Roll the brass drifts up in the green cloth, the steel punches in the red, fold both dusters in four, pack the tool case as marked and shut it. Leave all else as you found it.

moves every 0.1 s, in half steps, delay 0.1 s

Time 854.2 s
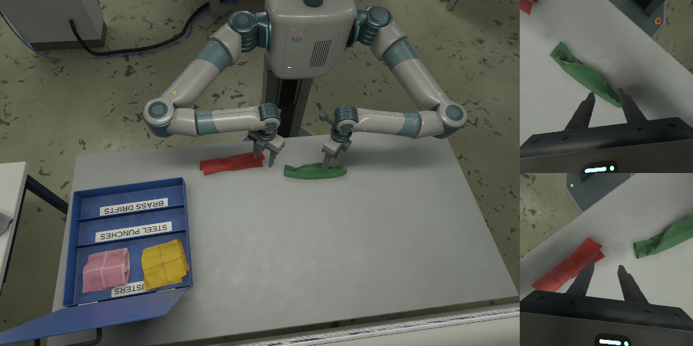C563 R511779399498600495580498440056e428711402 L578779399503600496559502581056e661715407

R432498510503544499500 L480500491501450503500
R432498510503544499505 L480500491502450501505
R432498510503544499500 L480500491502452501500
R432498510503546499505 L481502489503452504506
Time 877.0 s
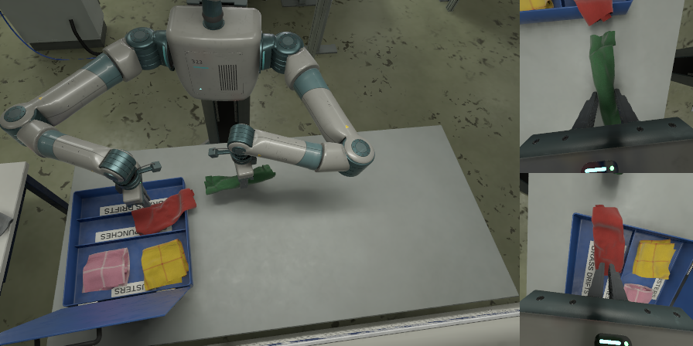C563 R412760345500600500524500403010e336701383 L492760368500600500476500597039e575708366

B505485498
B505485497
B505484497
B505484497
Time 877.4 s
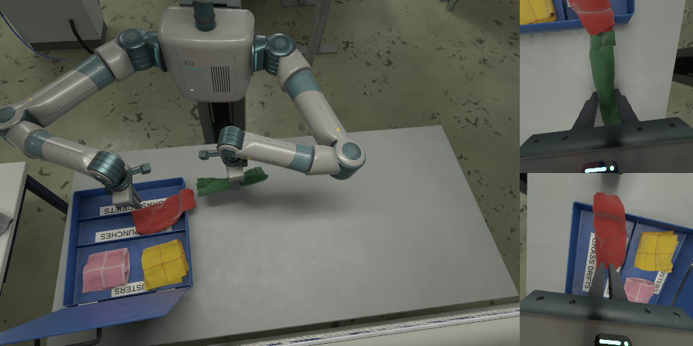C563 R405760344500600500523500403010e329701382 L485760365500600500477500597039e568708363

B505483497
B505483497
B505482496
B505482497
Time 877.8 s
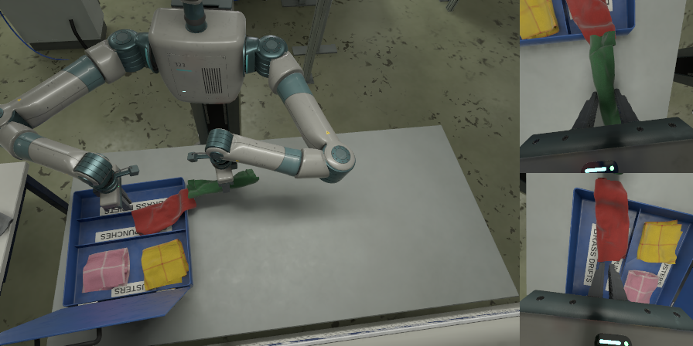C563 R396760342500600500522500402010e321701381 L477760363500600500478500598039e560708360

B505483497
B505483497
B505483496
B505483497
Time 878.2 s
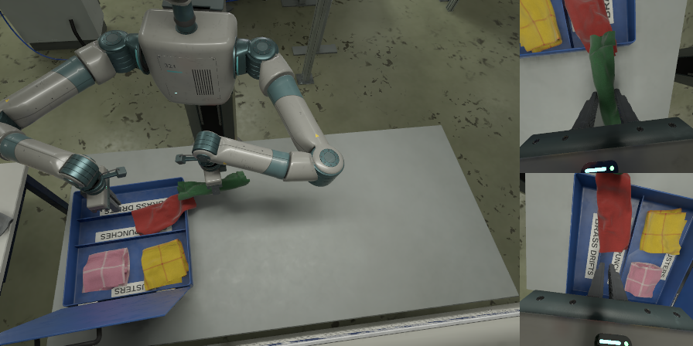C563 R388760341500600500521500402010e313701380 L469760361500600500479500598039e552708358

B505484497
B505484497
B505485497
B504486497
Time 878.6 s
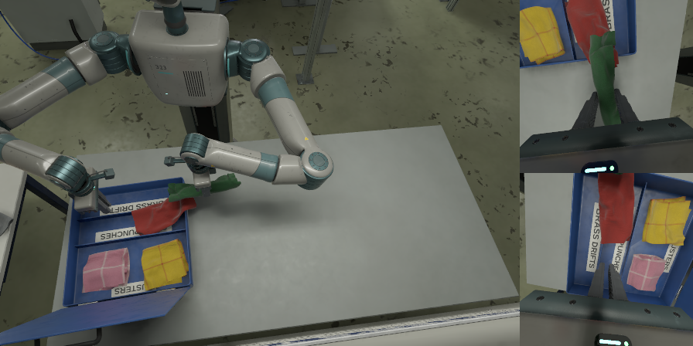C563 R380760339500600500520500402010e306701380 L461760359500600500480500598039e544708355

B504486497
B504487497
B504487498
B503489498
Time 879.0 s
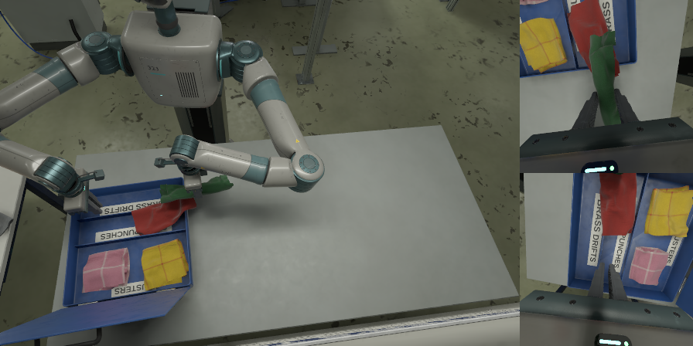C563 R374760339500600500520500402010e299701379 L454760358500600500481500598039e538708353

B503489498
B503491498
B503491499
B502493499
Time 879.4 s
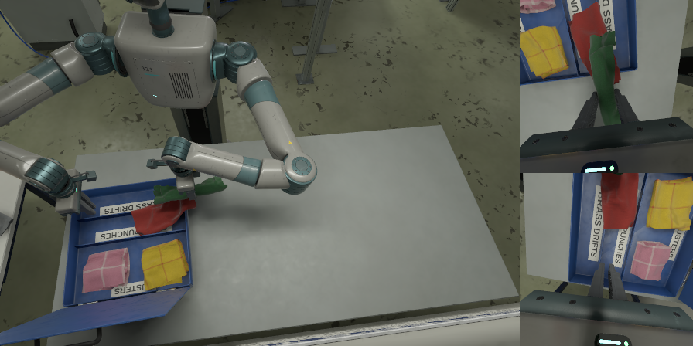C563 R369760338500600500519500402010e295701379 L450760357500600500481500598039e533708351

B502494499
B502495499
B501496499
B500497499
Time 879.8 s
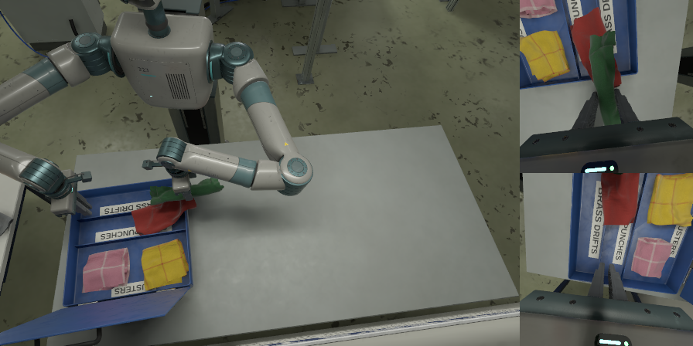C563 R366760337500600500519500402010e292701379 L447760356500600500481500598039e531708350

hold
hold
hold
L501496503
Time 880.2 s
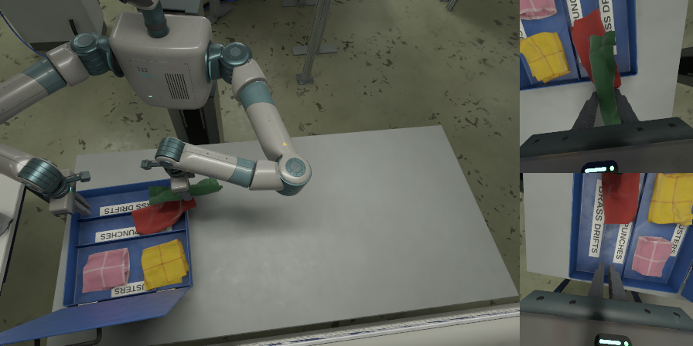C563 R366760338500600500519500402010e292701379 L447760356500600500481500598039e530708350

R497498501501500498500 L491498504e493494496
R492498498500500496505 L478498506e478488490
R482498495500500491500 L462500506e463486484
R477500492502500488508 L450500507
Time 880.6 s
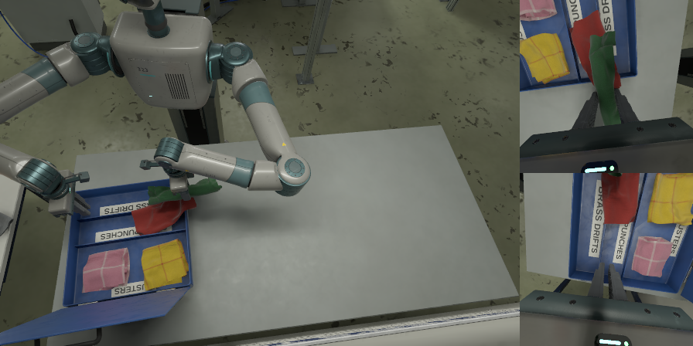C563 R365760337502600500519500402015e291701380 L445761356500600500481500598039e528707349

R474498490503500486500 L442502509500498500500
R472500489503500486504 L438502509
R473498487502500485500 L438502509
R472498489502500485503 L438502509
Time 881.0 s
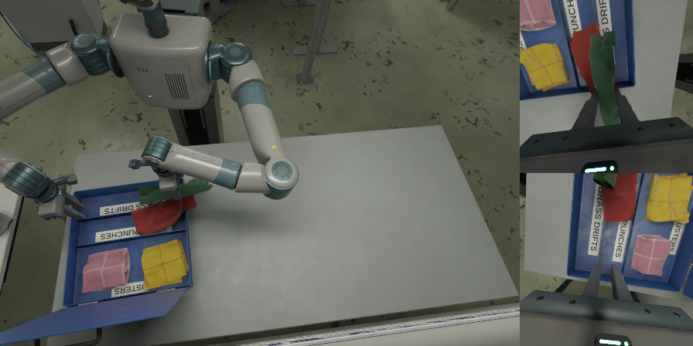C563 R361760335509600502519500402022e287703384 L435762357500600500481500598039e518706346

R473498487502502485500 L438504509499498502500
R475498488502502485504 L437504511
R475498488502500488500 L437504511
R475498488502500488503 L440502510
